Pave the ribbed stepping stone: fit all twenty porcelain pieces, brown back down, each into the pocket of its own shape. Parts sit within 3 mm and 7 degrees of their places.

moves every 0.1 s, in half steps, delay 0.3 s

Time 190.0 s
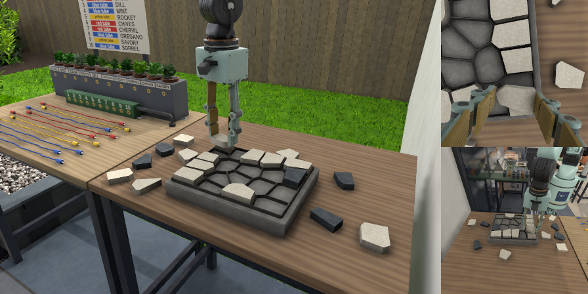C527 R501588453500600500421500562065e441406423

hold
R500502500
R502514501
R502526501
R502526501
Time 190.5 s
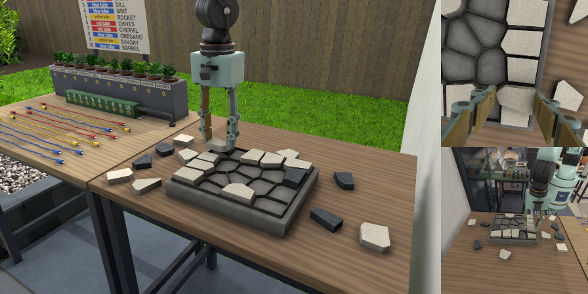C527 R499590452500600500414500551065e441407423

R502520501
R500512500
R500510500501500498510
R500504500500500500508
R500500500
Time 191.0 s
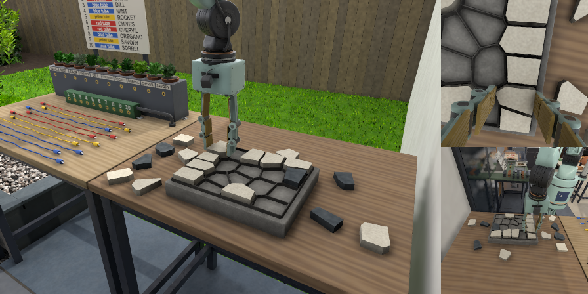C527 R500596452499600500414500552065e444411424

hold
hold
hold
hold
hold
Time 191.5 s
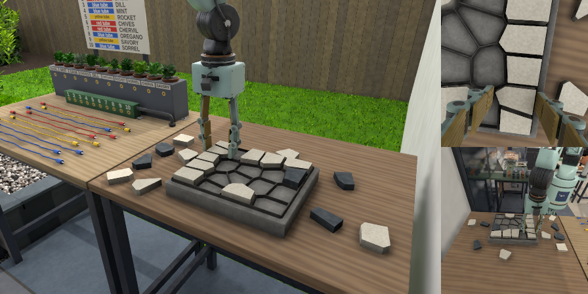C527 R500596452500600500414500552073e445411425

hold
R500486500
R496470502500500500504
R480454509500502500500
R462454521500504500500
R438472535500508500500
R421498547500510500500
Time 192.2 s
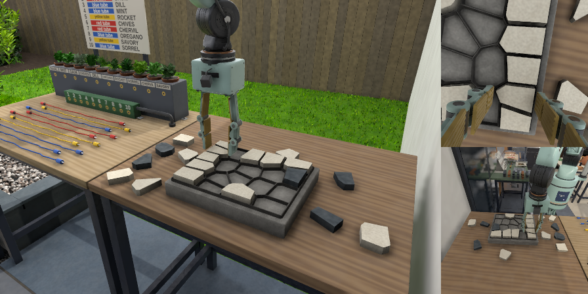C527 R499592452500600500414500552075e441407424

R415524547499512502500
R422540542499510502500
R442554533500508503500
R461558523
R480546509
